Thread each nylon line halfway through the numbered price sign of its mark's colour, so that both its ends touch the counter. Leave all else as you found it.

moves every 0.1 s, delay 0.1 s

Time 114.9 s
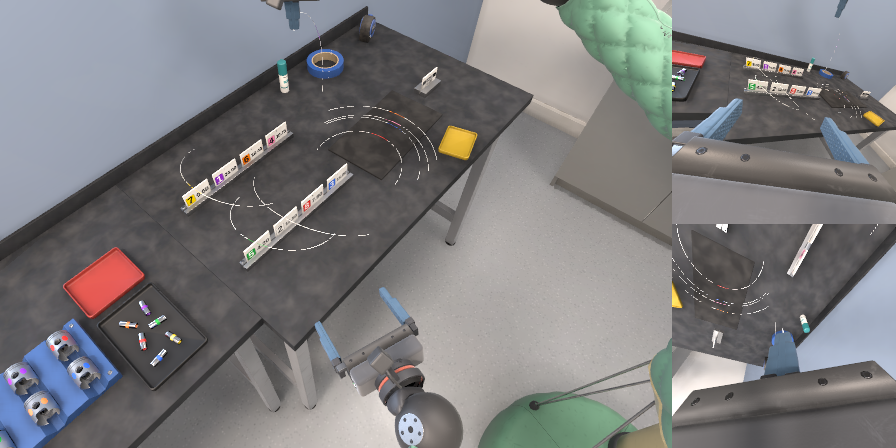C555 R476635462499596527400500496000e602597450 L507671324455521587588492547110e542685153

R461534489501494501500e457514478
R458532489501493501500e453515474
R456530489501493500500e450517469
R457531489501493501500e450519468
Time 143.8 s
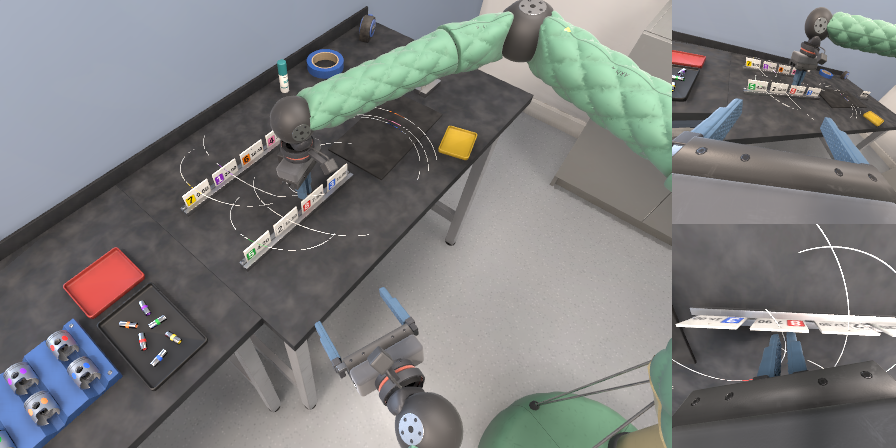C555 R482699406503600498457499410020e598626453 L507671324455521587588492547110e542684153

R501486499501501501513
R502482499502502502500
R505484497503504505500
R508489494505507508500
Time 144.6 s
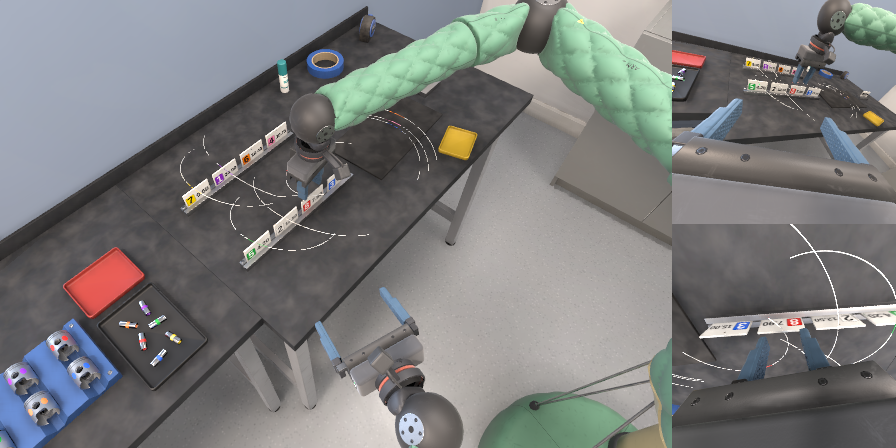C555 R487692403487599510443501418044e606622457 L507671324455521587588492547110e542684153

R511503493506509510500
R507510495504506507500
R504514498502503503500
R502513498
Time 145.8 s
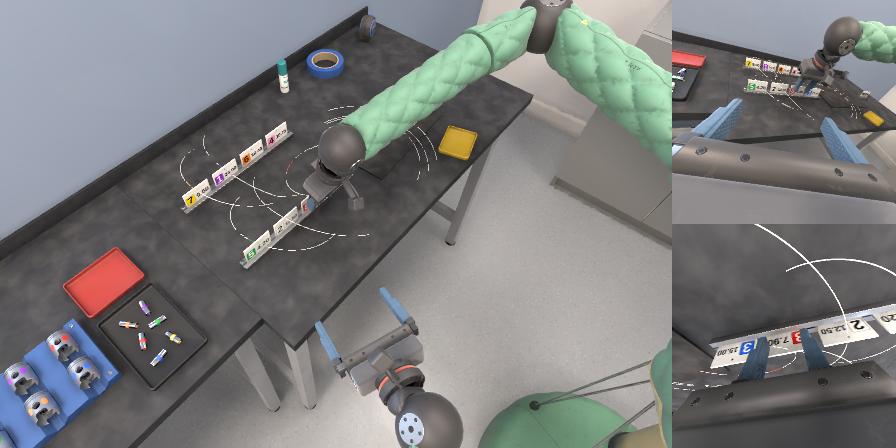C555 R490698401476595521434500425044e608625458 L507671324455521587588492547110e542684153

R501498499
hold
R501498499500500500462
hold
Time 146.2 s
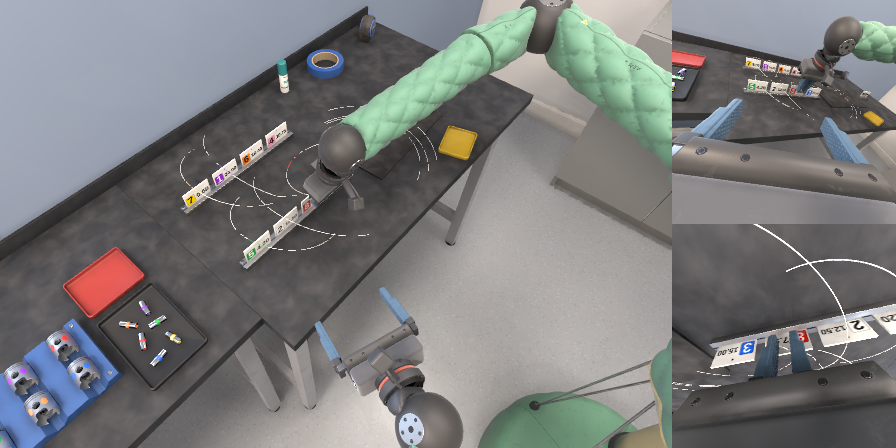C555 R491698401476595520434499425000e609625458 L507671324455521587588492547110e542684153

hold
hold
R503498498501498501500
R507498496502495502500
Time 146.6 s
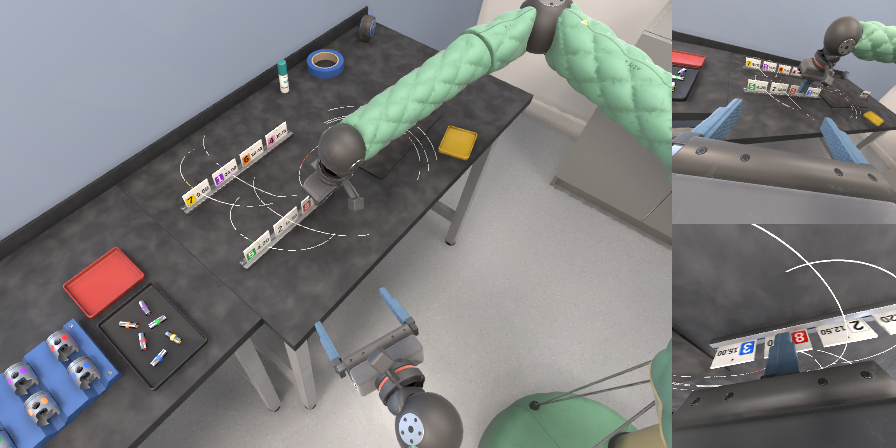C555 R491698401476595520435500424000e609625458 L507671324455521587588492547110e542684153

R514497494502490504500e508499503
R519497492503486505500
R524497492504484505500
R525498493504483505500
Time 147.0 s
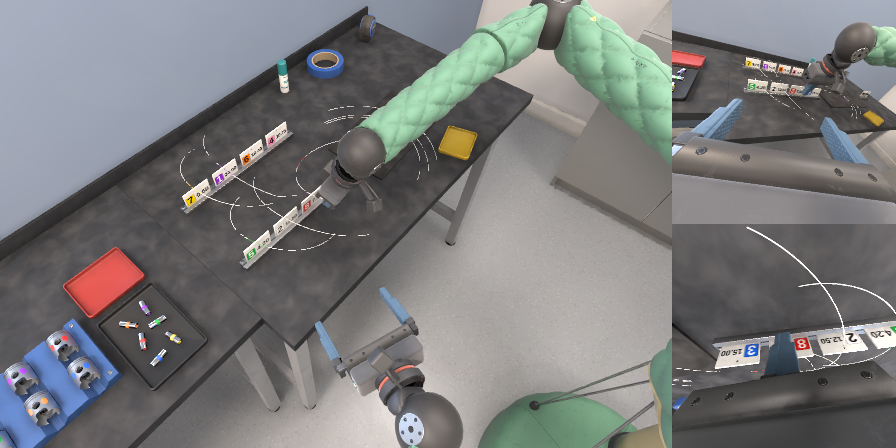C555 R498698398467592519449499414000e617625462 L507671324455521587588492547110e542684153

R526499496503482506500
R527500499502482507500
R527501502502482507500
R526502504502482506500
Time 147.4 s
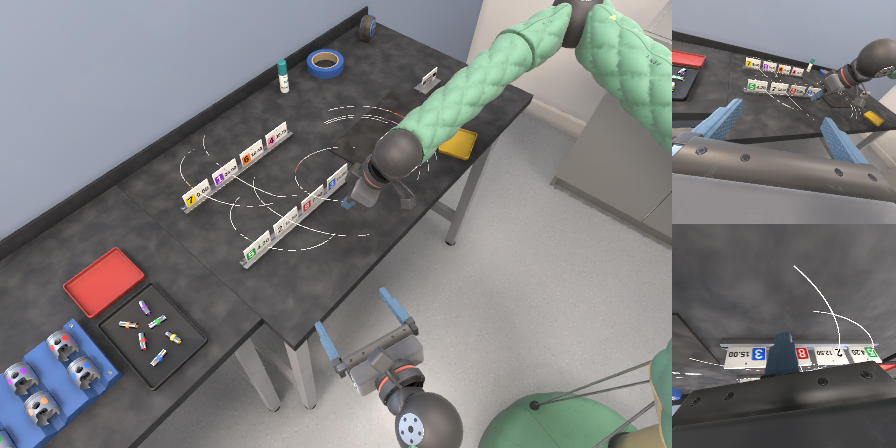C555 R508698398454588512472499404000e633628467 L507671324455521587588492547110e542684153

R526502506501482506500e540505508
R526502509501482507500
R524503512500482508500
R523505514500482507500
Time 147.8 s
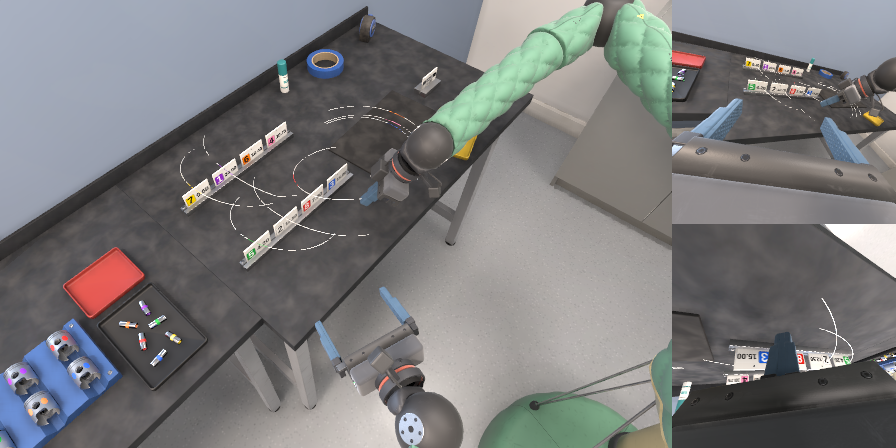C555 R518700402444583501498499400000e652631471 L507671324455521587588492547110e542684153

R521505517499482507500
R519505518499482507500
R517506519499482506500
R515506518499484506500
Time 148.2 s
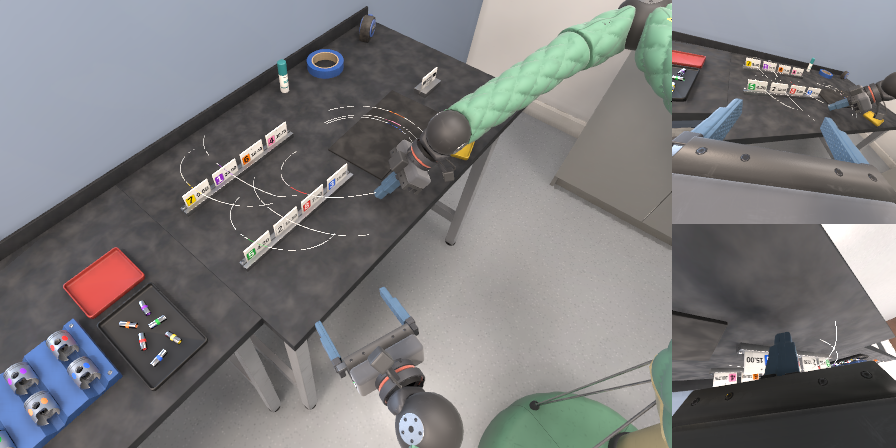C555 R526703410439577485523499403000e671633471 L507671324455521587588492547110e542684153

R510504515499488505500
R507502510499492504500
R503500504
R502499501500499500540
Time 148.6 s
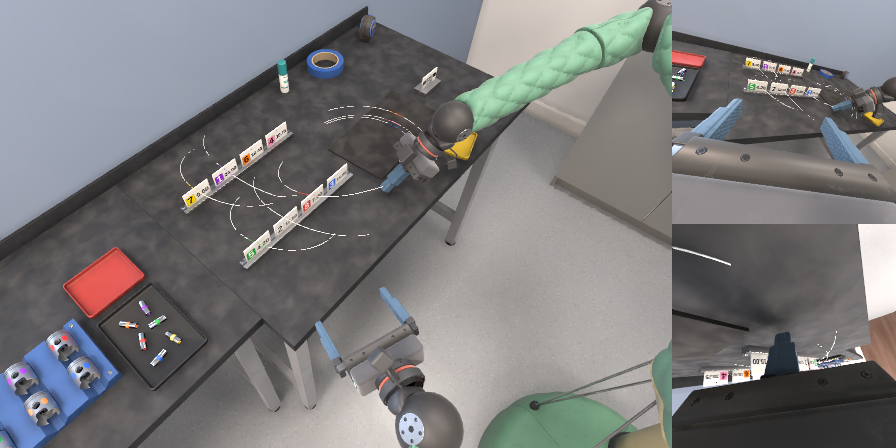C555 R529704415437574476535500406000e679634471 L507671324455521587588492547110e542684153

R501498499500500500540
R500498499500500500540
hold
R501498499
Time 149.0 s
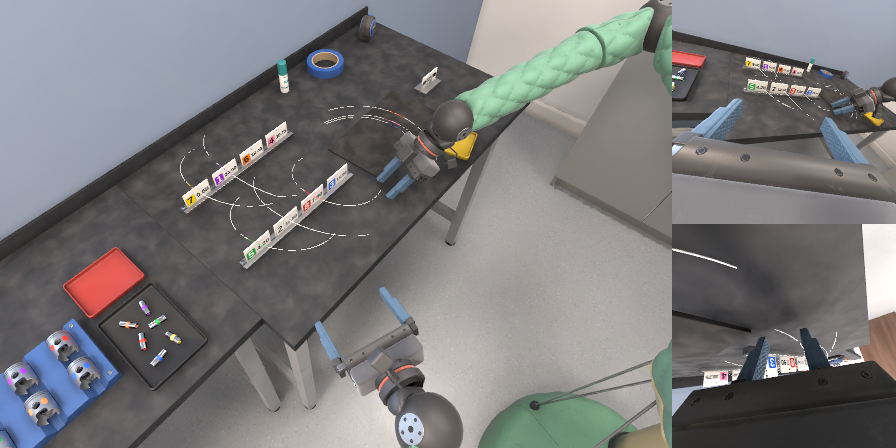C555 R529704415437574476535499406044e679634471 L507671324455521587588492547110e542684153

hold
R501498499
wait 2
R501492499
R502483500500501499500
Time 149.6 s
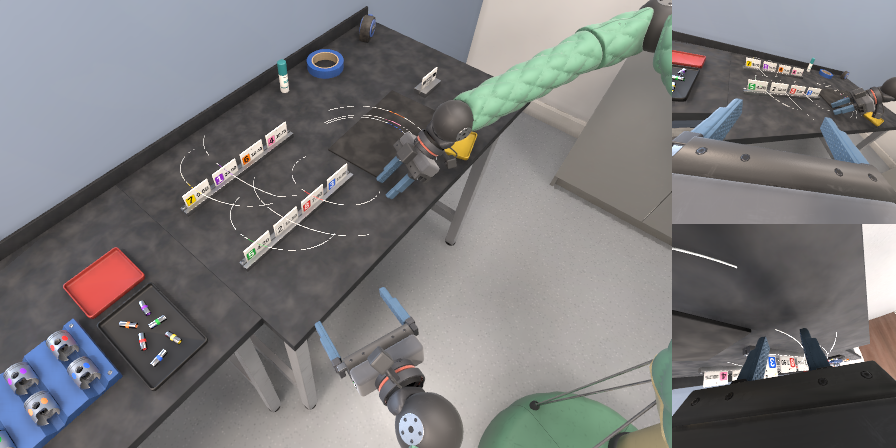C555 R529704415437574476535499407044e679634471 L507671324455521587588492547110e542684153

R503470501500503499500
R504462503499505499464
R506464505499509498500
R508471508499512497500
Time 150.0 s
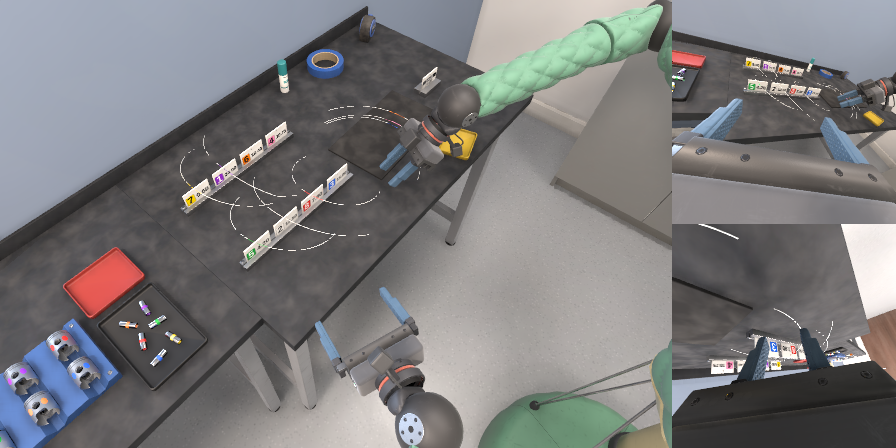C555 R530691417437575480528498404023e683633471 L507671324455521587588492547110e542684153

R510483512498515497500
R513494514497517496500
R514500514497519495500
R514501515498520495500
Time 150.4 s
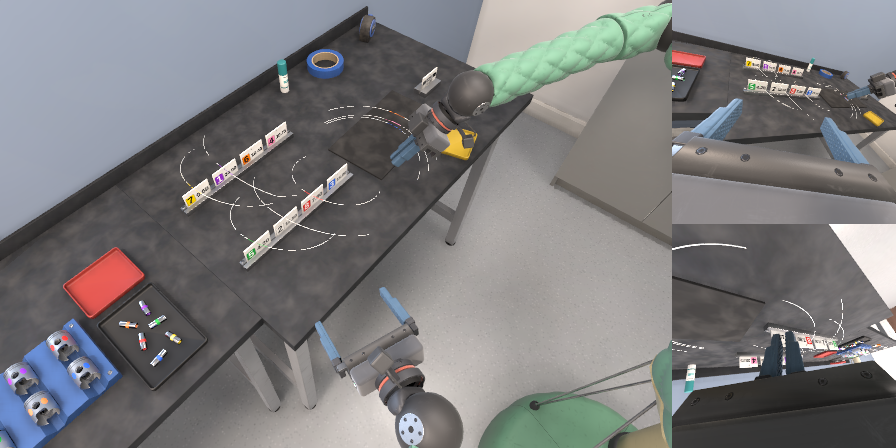C555 R535688422438578492505493400006e687633470 L507671324455521587588492547110e542684153

R514501515498520495500
R515500515497520495500e501503499
R515500514497520495500e500503499
R515500515498519495500e500502500
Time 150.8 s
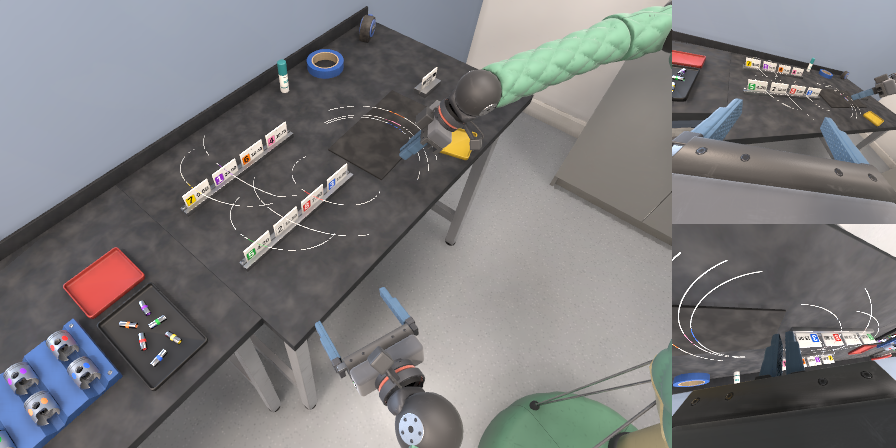C555 R541689429443582505476490403006e690635470 L507671324455521587588492547110e542684153

R515500515498519495500e497500500
R516502515498520495500
R516501514497520495500
R515500514497520495500
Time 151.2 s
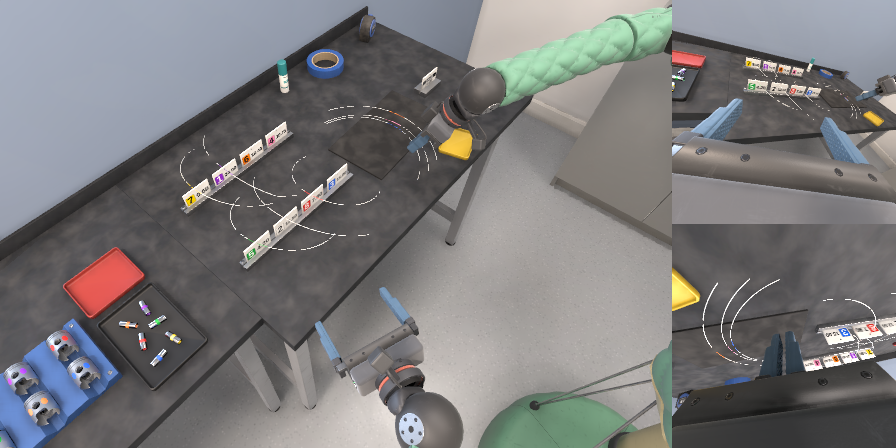C555 R546690435452586517450489414006e691635469 L507671324455521587588492547110e542684153

R516500515498520495500
R515501514498519495500
R516502514498520495500
R516502513497519495500
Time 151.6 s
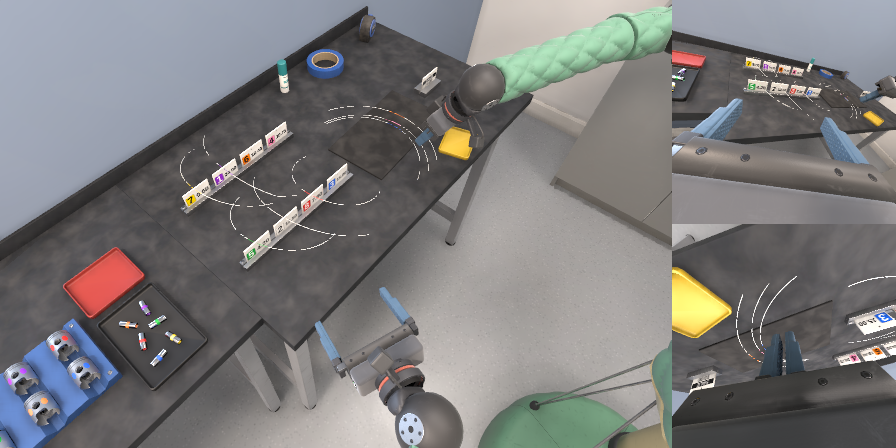C555 R552691442465590525427490432006e691634469 L507671324455521587588492547110e542684153

R516506513497519495500
R516510514498519495500
R516515514498520494500
R516518514498520495500
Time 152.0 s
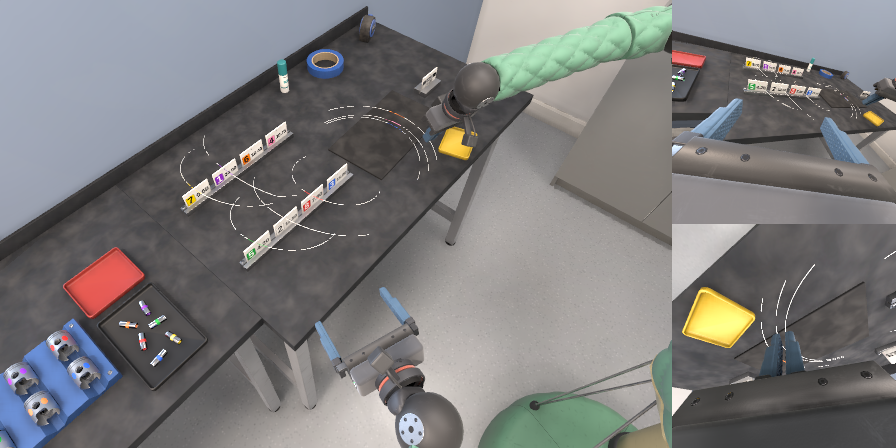C555 R559695448479593530411494455006e690634469 L507671324455521587588492547110e542684153

R515519512498518495500
R514516511498516496500
R511511508498512497500
R507507505499508498500
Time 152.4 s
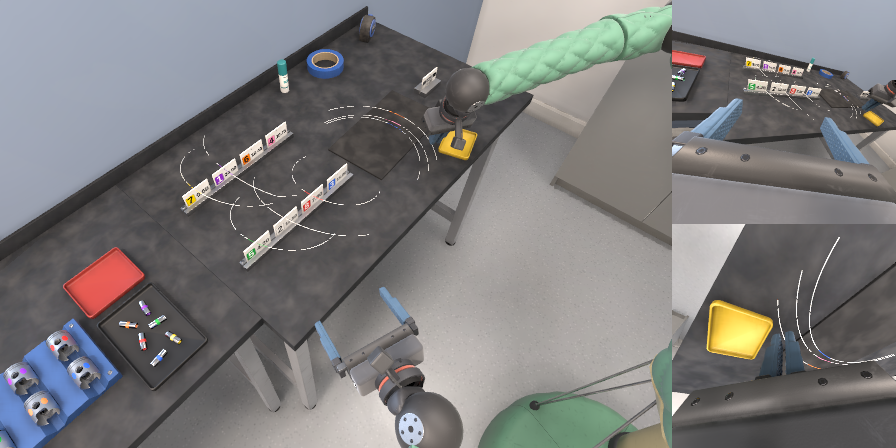C555 R564703453491595530403499477006e690634470 L507671324455521587588492547110e542684153

R503502501
hold
R501498499500500500500
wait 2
R499499500
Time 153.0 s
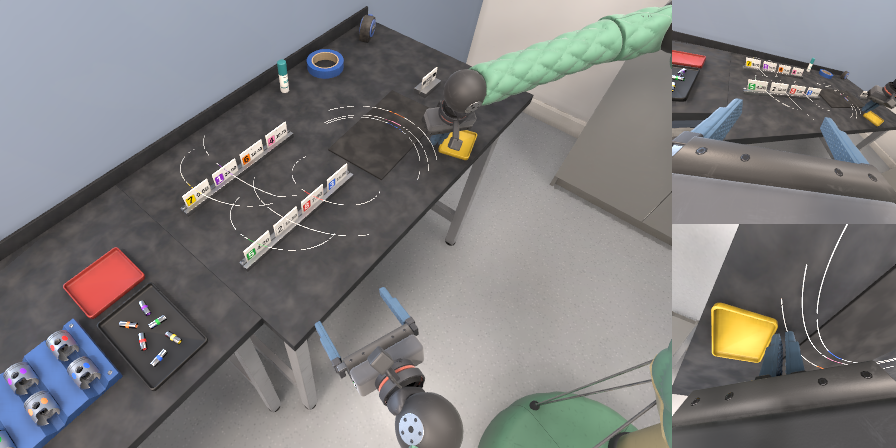C555 R565704454493595530402499480006e689634470 L507671324455521587588492547110e542684153

R497501501500499500500
R496504501
R497506501500499500500
R498507500
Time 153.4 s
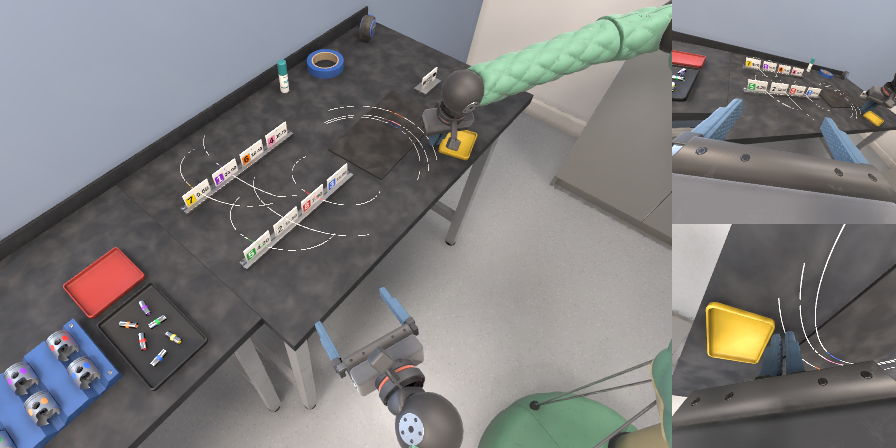C555 R563705454493595530402500479006e688634470 L507671324455521587588492547110e542684153

R500507500
R501505500
R501502500
hold
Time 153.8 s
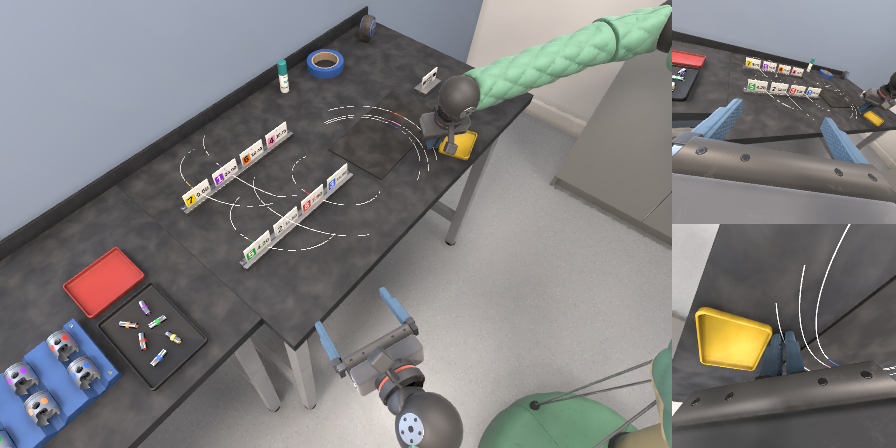C555 R563709455493595529402500478006e687634470 L507671324455521587588492547110e542684153

R500499499500500500494
hold
hold
hold
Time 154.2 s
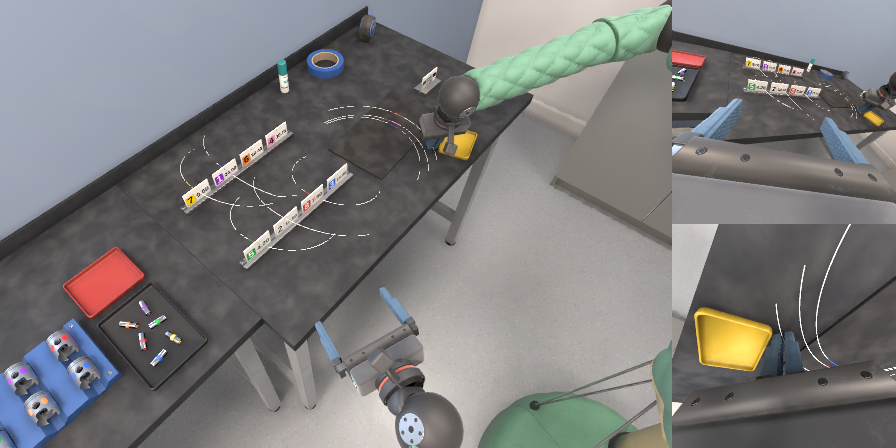C555 R563709455493595529402500478000e687634470 L507671324455521587588492547110e542684153

R501499499
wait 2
R501496499
R500491499
R496482501
R491474504
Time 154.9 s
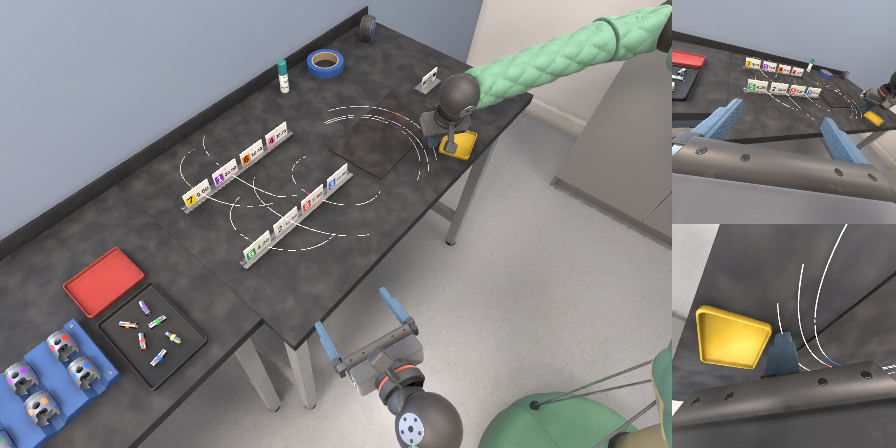C555 R562705455493595529402500478000e687634470 L507671324455521587588492547110e542684153

R484466508
R478460511
R471456513500499500500
R467455515
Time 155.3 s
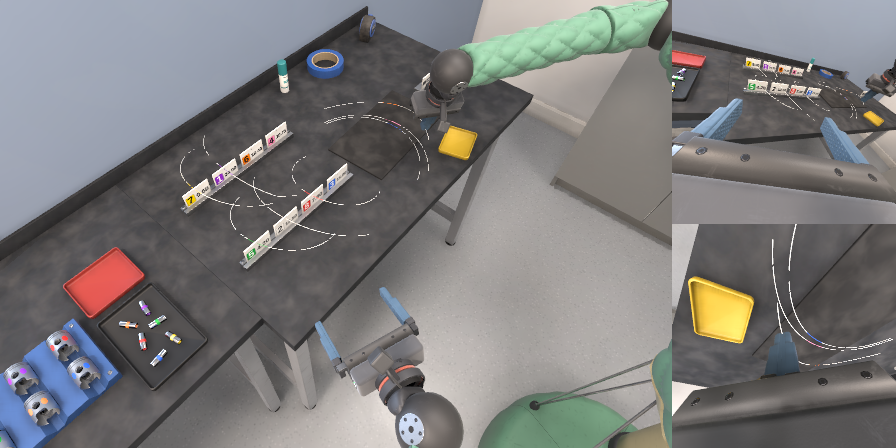C555 R553691459493595529402500478000e680632471 L507671324455521587588492547110e542684153

R465454517501499500500
R466455517501499500500
R464455516501498501500e461486501 Le499501502
R462457514
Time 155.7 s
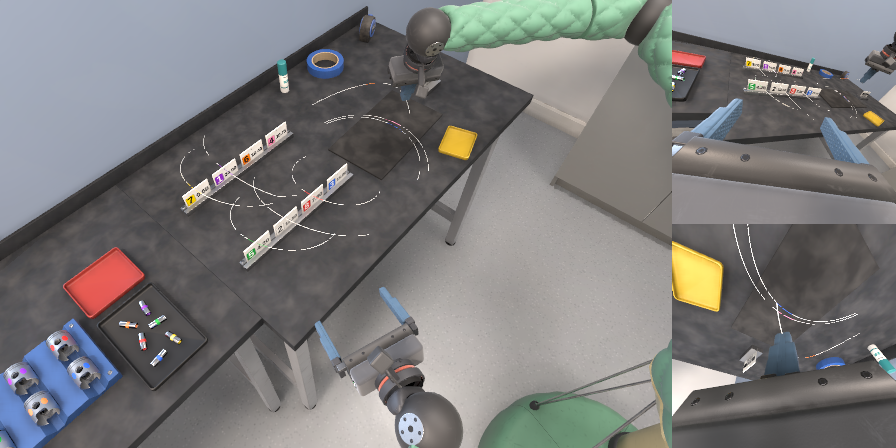C555 R539674466493595529403500476000e668629472 L507671324455521587588492547110e542684153

R457456513
R452459509500498500500
R452469504
R450470502501498500500
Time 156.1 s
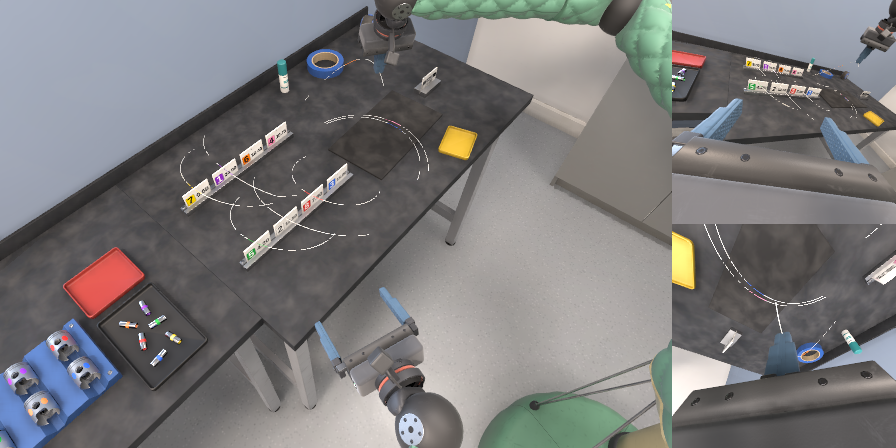C555 R520659470492596528403500474000e649622470 L507671324455521587588492547110e542684153

R448471501501498500500e441482488
R448472500501498501500e443481486
R448472500501498501500e442481483
R449473500501498501500
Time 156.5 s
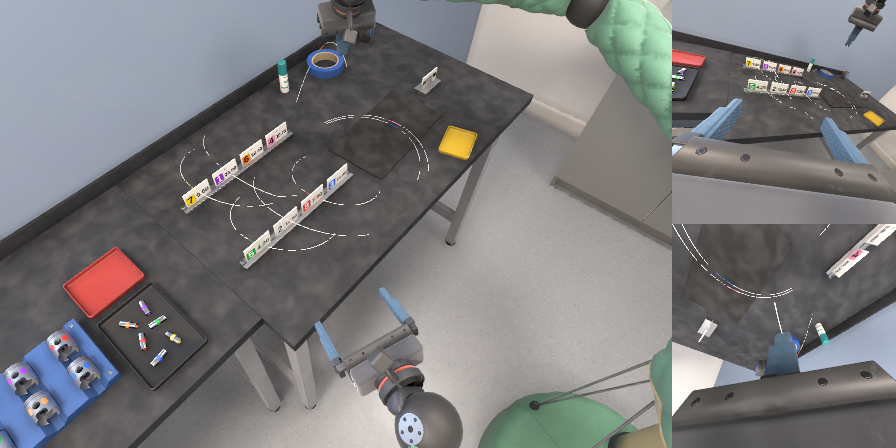C555 R498648471491595529404500472000e628614465 L507671324455521587588492547110e542684153

R450476500501498500500
R451481499500497500500
R453494497500496501500
R458508494501496501500e455499478
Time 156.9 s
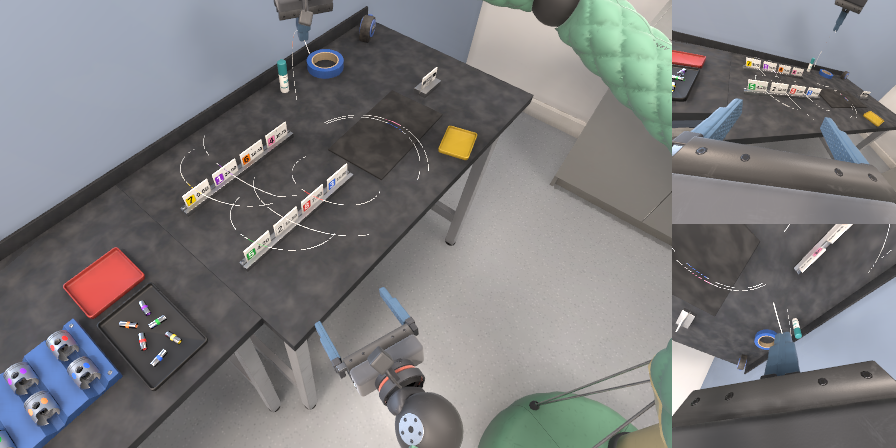C555 R477641470490596528405500468000e608610456 L507671324455521587588492547110e542685153

R464524492501496501500e461506481
R467535489501495501500e463511482
R469544488501494501500
R469546487501493500500
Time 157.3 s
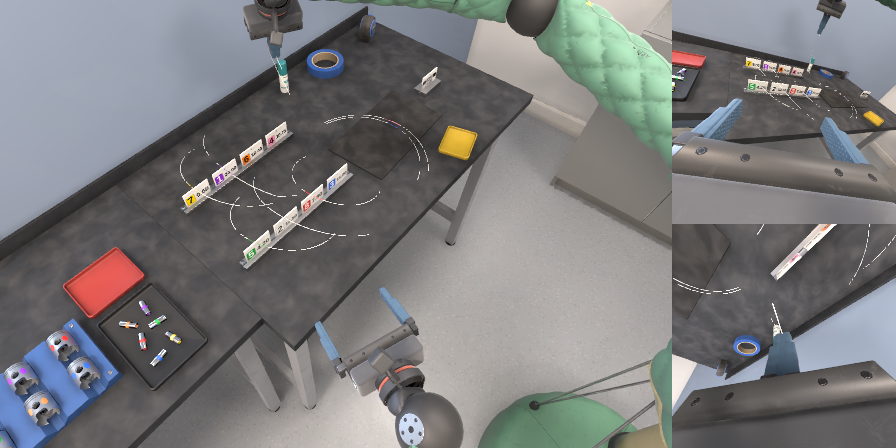C555 R463654467488595528408500461000e596613450 L507671324455521587588492547110e542685153

R470548486500493500500
R470547486500494501500e465522479
R470547487500494501500e463522476
R471544487500494501500e462522474
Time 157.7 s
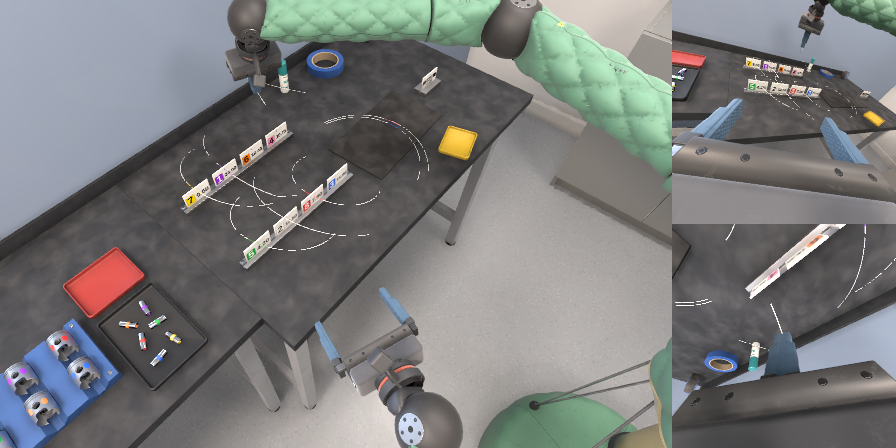C555 R449675461486595526412500453000e585621444 L507671324455521587588492547110e542684153

R474542486500495501500
R477537485501495501500
R482530486
R488521488500497500500
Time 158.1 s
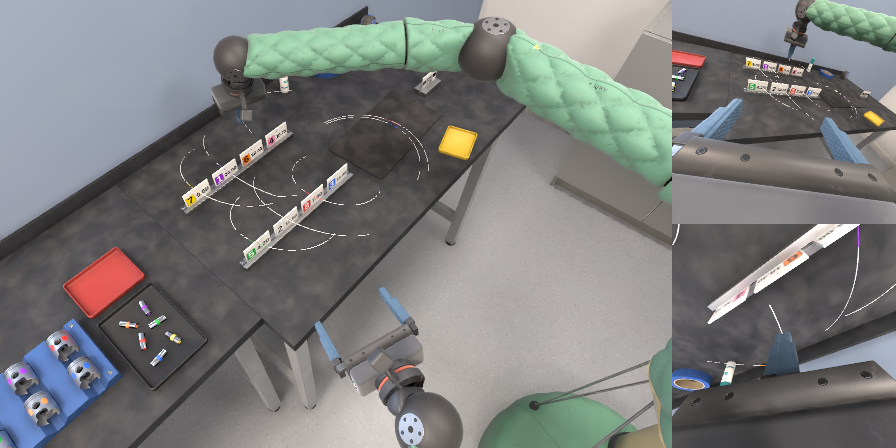C555 R439691456484595526415500448000e576628436 L507671324455521587588492547110e542685153

R493513491
R497507493
hold
hold
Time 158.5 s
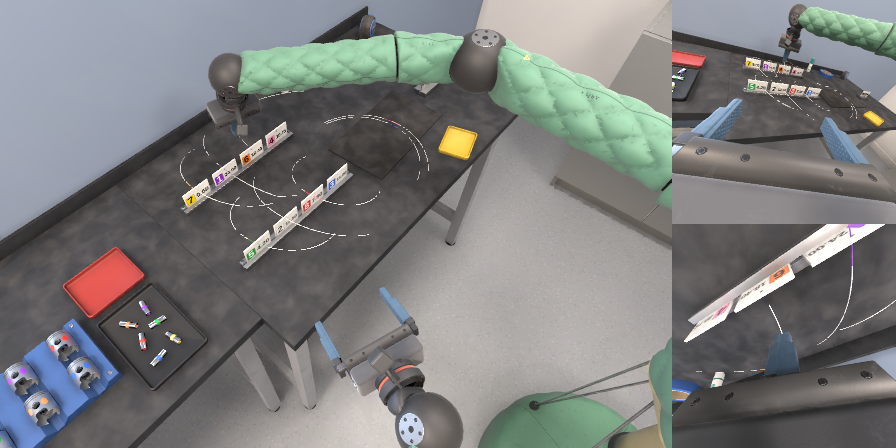C555 R437696453484595525416500446000e574631434 L507671324455521587588492547110e542685153

hold
R501498499
hold
R502499498
R504499497
R505500496
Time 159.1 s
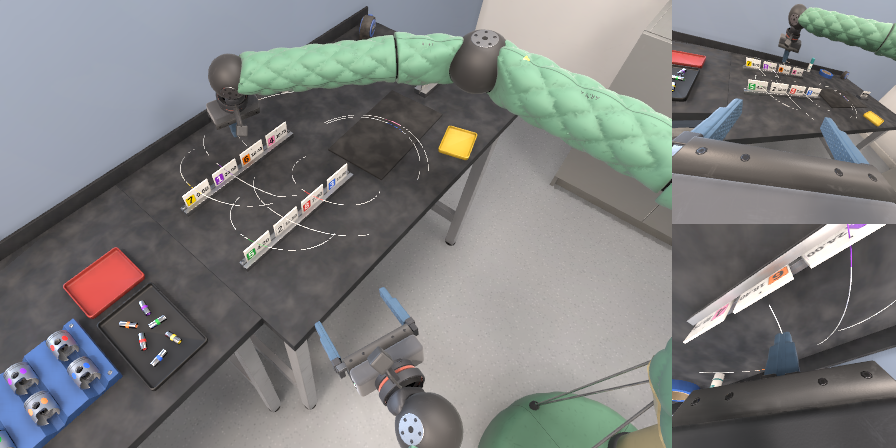C555 R437696453484595525416500446000e574631435 L507671324455521587588492547110e542685153

R505499495
R505498495
R504497496
R504497496
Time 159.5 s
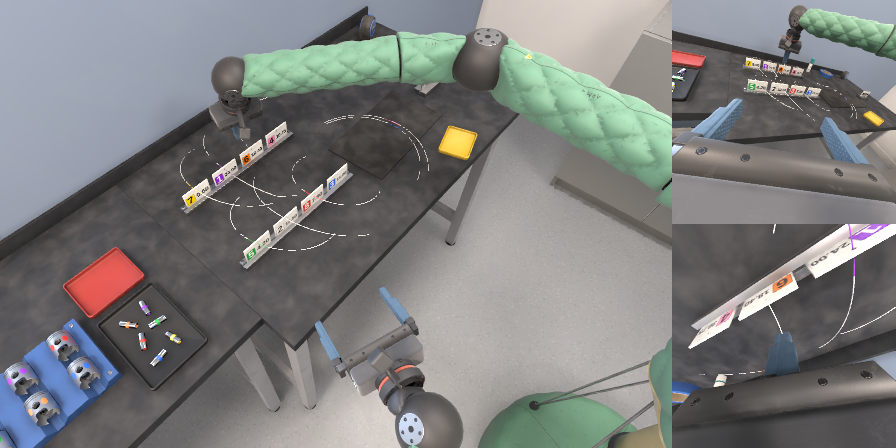C555 R439696452484595525416500446000e576631436 L507671324455521587588492547110e542685153

R505497495499500500500
R507499493496500497500
R509502491492500495500e488504490
R510504488488500493500e484507486
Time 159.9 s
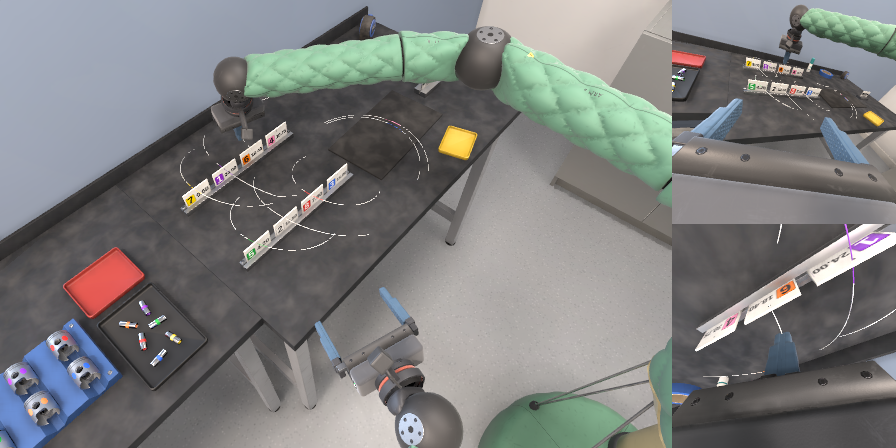C555 R441697450486597522416500446000e576631436 L507671324455521587588492547110e542685153

R511502487486500492500
R509502488488500492500
R507501491491500494500
hold
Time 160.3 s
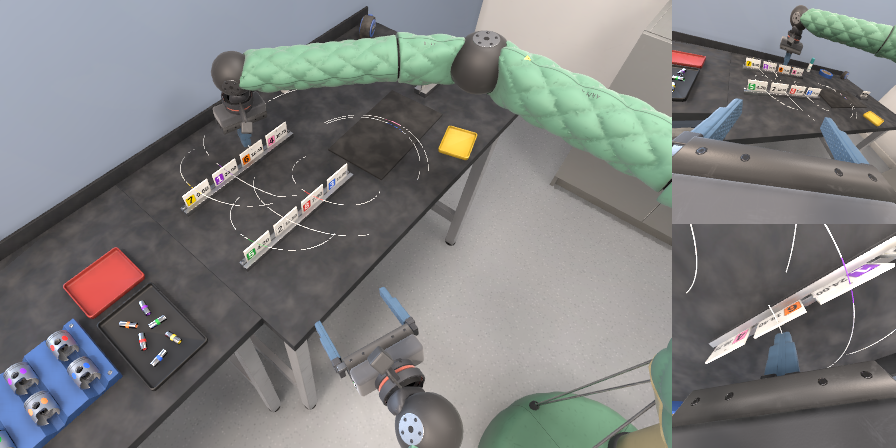C555 R444699446496600505416500446000e573633434 L507671324455521587588492547110e542684153

hold
hold
hold
R501498499500500500510
hold
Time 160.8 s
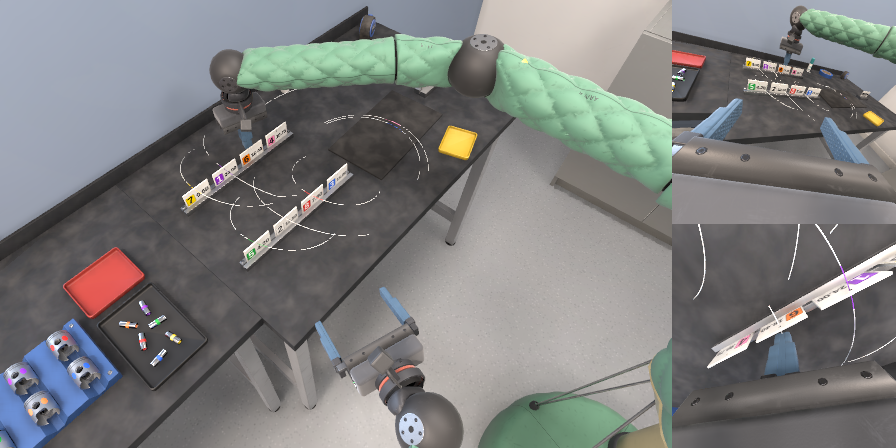C555 R445699445498600502416499446000e573633434 L507671324455521587588492547110e542684153

hold
hold
R501496499500500500528
R501493499
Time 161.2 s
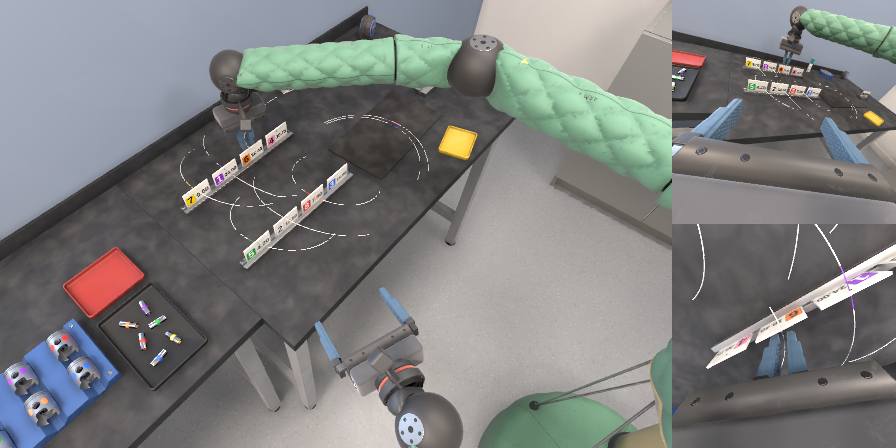C555 R445699445498600502416499446020e573633434 L507671324455521587588492547110e542684153

R501489499
R502484499502499501500
R503481498503497502500
R505485494506494505500
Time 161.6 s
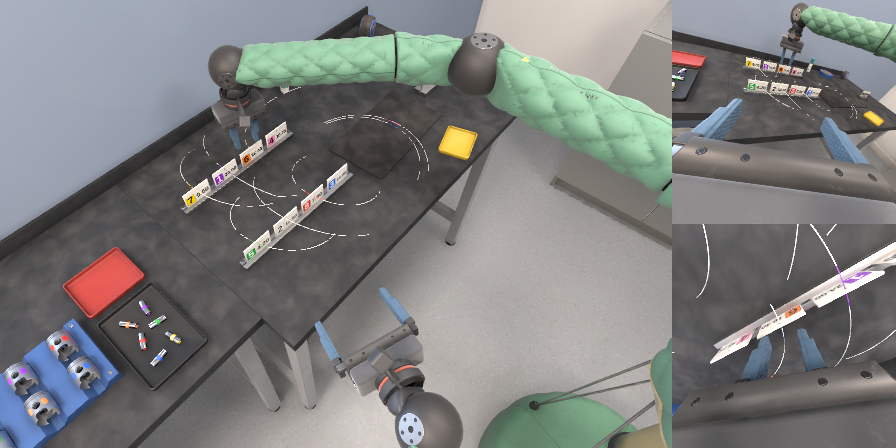C555 R445695445497600503416500445038e574631435 L507671324455521587588492547110e542684153

R508491491508491507500
R510496489510489509500
R511496488511488509500e518498514
R511498487511489509500e515499512
